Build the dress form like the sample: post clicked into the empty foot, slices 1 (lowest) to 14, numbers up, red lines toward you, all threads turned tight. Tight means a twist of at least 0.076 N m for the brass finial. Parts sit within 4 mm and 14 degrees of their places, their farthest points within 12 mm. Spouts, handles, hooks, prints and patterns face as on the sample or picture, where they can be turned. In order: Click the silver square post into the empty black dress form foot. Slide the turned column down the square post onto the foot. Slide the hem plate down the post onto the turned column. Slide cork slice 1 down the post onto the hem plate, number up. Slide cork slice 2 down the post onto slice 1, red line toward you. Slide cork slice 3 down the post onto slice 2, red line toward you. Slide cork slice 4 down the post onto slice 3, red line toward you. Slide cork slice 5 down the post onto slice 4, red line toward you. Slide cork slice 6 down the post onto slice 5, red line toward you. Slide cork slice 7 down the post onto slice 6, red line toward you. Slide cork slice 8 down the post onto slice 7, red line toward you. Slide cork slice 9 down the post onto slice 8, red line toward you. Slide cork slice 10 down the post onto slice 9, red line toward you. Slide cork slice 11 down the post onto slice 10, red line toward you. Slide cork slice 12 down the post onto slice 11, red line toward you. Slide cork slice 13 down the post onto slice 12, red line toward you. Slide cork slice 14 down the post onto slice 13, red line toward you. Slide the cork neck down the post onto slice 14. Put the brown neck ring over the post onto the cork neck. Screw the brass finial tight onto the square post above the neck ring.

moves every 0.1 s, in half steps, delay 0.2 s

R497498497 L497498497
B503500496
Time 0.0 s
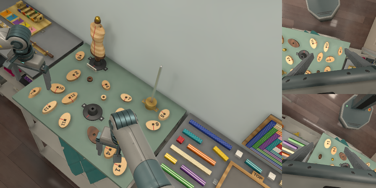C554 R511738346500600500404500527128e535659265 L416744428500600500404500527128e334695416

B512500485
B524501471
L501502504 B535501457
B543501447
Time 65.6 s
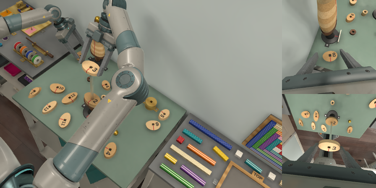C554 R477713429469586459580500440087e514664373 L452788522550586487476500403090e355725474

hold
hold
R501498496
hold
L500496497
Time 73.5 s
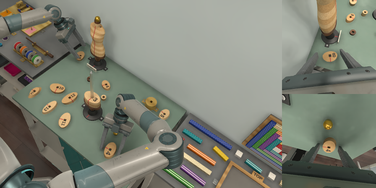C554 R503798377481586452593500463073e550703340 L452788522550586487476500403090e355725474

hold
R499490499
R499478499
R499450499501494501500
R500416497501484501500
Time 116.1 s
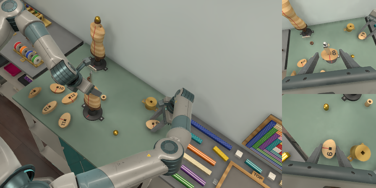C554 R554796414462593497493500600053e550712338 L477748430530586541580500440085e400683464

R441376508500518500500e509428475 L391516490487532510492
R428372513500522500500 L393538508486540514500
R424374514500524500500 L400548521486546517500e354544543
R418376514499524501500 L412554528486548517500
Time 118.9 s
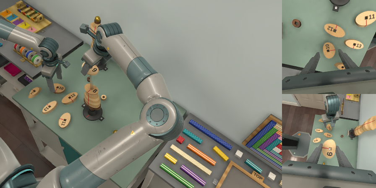C554 R476714430470593523560500580053e535652338 L428790462500600500476500403077e345707475

hold
L501498496
R501500496
L503498497
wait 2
L500498497
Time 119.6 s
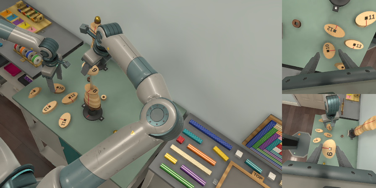C554 R476714429470593523560500580053e535652338 L428790461500600500476500403077e346707475

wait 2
R500504497 L500506497
R500512497499500501500 L500516497e501504501
R500522497e506514506 L500534497e506512500
R500530497e506516506 L500546497
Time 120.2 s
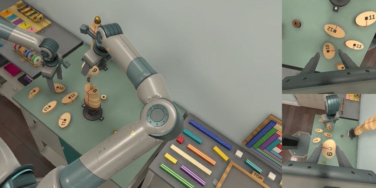C554 R476715429470593522560500580053e535652338 L428791461500600500476500403077e346708475

R500538497e508516506 L500544497
R501550496 L500538497
R500568497 L500522497
R500586497
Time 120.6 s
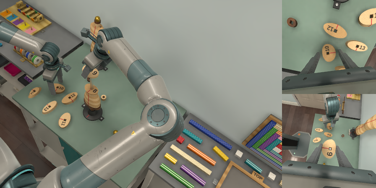C554 R476719429470593522560501580053e535654339 L428797461499600500476500403077e347710475

R500598497
R500600497e514546520
R500588497e513540516
R500574497e508534514
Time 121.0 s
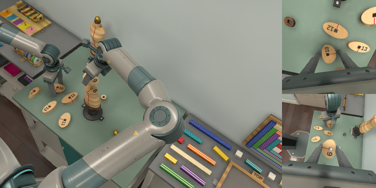C554 R476733429470593522560501580053e538659341 L428799461500600500476500403077e347712475

R500554497e506528514
R500538497e506520508
hold
hold
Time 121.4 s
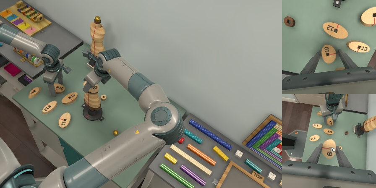C554 R476744429470593522560501580053e539664343 L428799461500600500476500403077e347712475

hold
R500500497500500500518 L499498499501500499466
hold
hold
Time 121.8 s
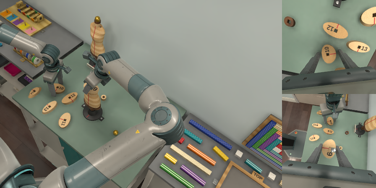C554 R476746429470593522560501580053e539665343 L428799461500600500476500403074e347711475

hold
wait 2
R506492492 L500486497
R516486484 L501468496500502500500
R540478472 L507438493500504500500
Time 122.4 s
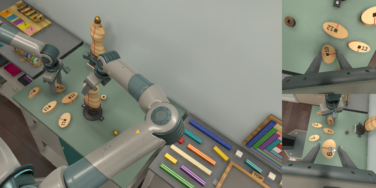C554 R476746429470593522560501580071e540665343 L428799461500600501476501403055e346711475

R564480462501498501500 L514408489500506500500
R585502461506492506500 L525384483500510500500
R598530465510484513477 L533372476499512501500e535434501
R598560473513476518500e560604432 L540366472499514501500e542428503
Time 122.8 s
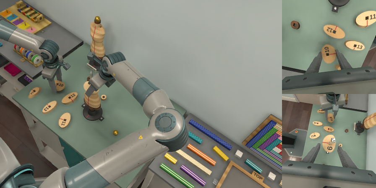C554 R482744426469593522560501580071e542666338 L429790461501600500474501404055e346708475

R595576482514472523500 L542364469499516501500
R586584487514470523500 L545362466500516500500
R578584490513472521500 L547364465500516500500
R568578492510476518500 L547366465500516500500
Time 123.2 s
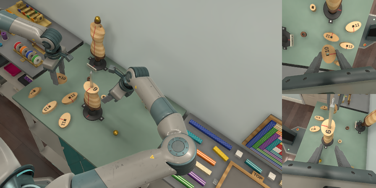C554 R497752422458587523549501587048e551679327 L436769457500600500466500406055e351697475

R557564492508480514500 L547366465500516500500e562426486
R541548493506486511500 L547366465500516500500e562426483
R527532496 L550366465500518500500e564422479
R514518497501496504500 L554370461500518500500
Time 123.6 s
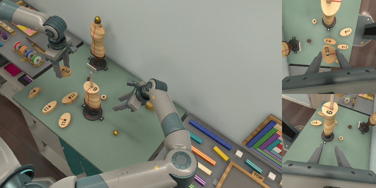C554 R508764421446581521537500593048e556696322 L443748451500600500458500409055e360686474

R507508499501498501500 L559374458500518500500
R501500499 L569384451500516500500
L579396444500516500500
R499498499 L591418435500514500500
